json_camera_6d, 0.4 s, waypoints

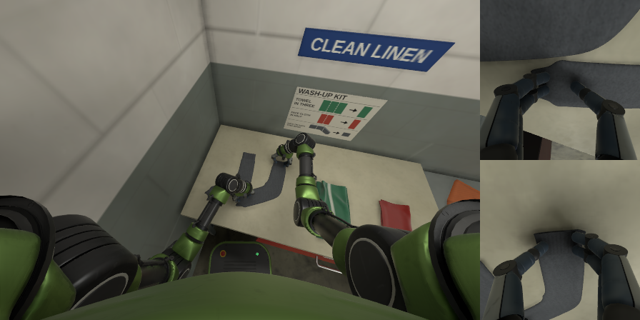R 245 17 970, 1 53 85, 95 25 -16, 36, tips 0 -27 145, 12 26 146, -12 26 146. L 15 200 855, 0 54 84, 97 -20 13, 32, tips 0 25 145, 12 -24 146, -12 -24 146. Base. Camera 1707, 0 -53 -85
{"right": {"position": [0.245, 0.017, 0.970], "rotation": [0.298, -0.808, 0.508, 0.955, 0.249, -0.163], "gripper": 0.036, "thumb": [0.000, -0.027, 0.145], "index": [0.012, 0.026, 0.146], "middle": [-0.012, 0.026, 0.146]}, "left": {"position": [0.015, 0.200, 0.855], "rotation": [-0.236, -0.820, 0.521, 0.972, -0.198, 0.130], "gripper": 0.032, "thumb": [0.000, 0.025, 0.145], "index": [0.012, -0.024, 0.146], "middle": [-0.012, -0.024, 0.146]}, "base": [0.000, 0.000, 0.000]}

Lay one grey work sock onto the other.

{"right": {"position": [0.245, 0.019, 0.972], "rotation": [0.297, -0.808, 0.508, 0.955, 0.249, -0.163], "gripper": 0.025, "thumb": [0.000, -0.021, 0.145], "index": [0.012, 0.020, 0.146], "middle": [-0.012, 0.019, 0.146]}, "left": {"position": [0.015, 0.201, 0.857], "rotation": [-0.237, -0.820, 0.521, 0.972, -0.197, 0.131], "gripper": 0.020, "thumb": [0.000, 0.018, 0.145], "index": [0.012, -0.018, 0.146], "middle": [-0.012, -0.018, 0.146]}, "base": [0.000, 0.000, 0.000]}
